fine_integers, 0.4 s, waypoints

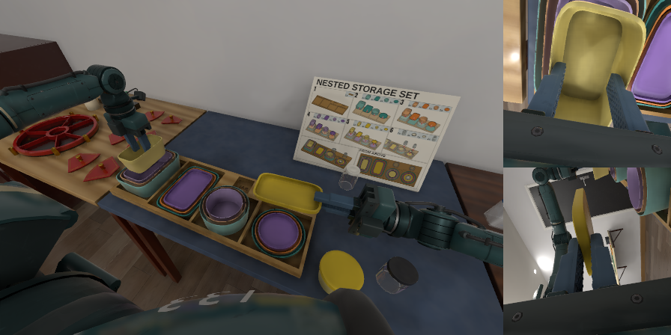R 407 11 175, -9 100 -1, 0 -1 -100, 10. L 421 543 132, 2 -2 -100, -1 -100 2, 45. Base. Head 24 43. Camera 105 34 518, 67 30 -68, 41 -91 0
40654,1125,17451,-15762,-720,713,985,42138,54263,13198,31165,-145,321,4477,0,0,0,4174,7522

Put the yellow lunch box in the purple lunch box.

40646,1134,17489,-15778,-768,667,0,42227,54294,9958,31173,-165,331,5536,1,1,2,4172,7522
